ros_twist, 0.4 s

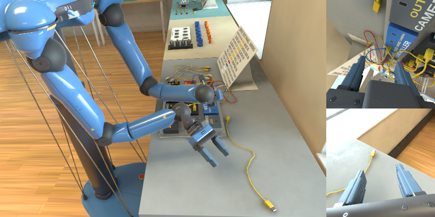R 627 -157 141, 75 -43 -50, -50 -87 0, 60. L 557 211 146, 10 78 -62, -95 -11 -30, 60. Base. Camera 657 -738 807, -30 74 -60, 95 30 -9

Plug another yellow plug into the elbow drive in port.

right_twist: {linear: {x: 0.000, y: 0.000, z: 0.000}, angular: {x: 0.00, y: 0.00, z: 0.00}}
right_gripper: {position: 0.060}
left_twist: {linear: {x: 0.000, y: 0.000, z: 0.000}, angular: {x: 0.00, y: 0.00, z: 0.00}}
left_gripper: {position: 0.060}
cmd_vel: {linear: {x: 0.135, y: -0.034}, angular: {z: -0.132}}
